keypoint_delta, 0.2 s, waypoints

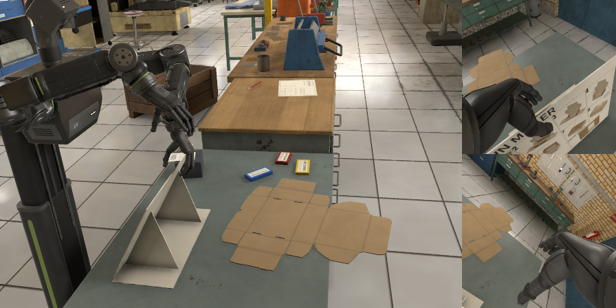R -171 417 1040, 0 100 0, 97 0 -23, 81, tips 13 -10 103, 18 89 104, 3 90 105, -11 90 102, -24 88 86. L -215 624 1236, -49 85 -20, -85 -41 34, 44, tips 12 -12 104, 18 -68 105, 3 -68 105, -10 -68 102, -23 -70 92. Base. Camera 900, -3 43 90, 100 6 0

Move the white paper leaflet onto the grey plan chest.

R500500500 L482533492503501499496498502t500500500i500501499m500501500r500500500l500500499 B500500500
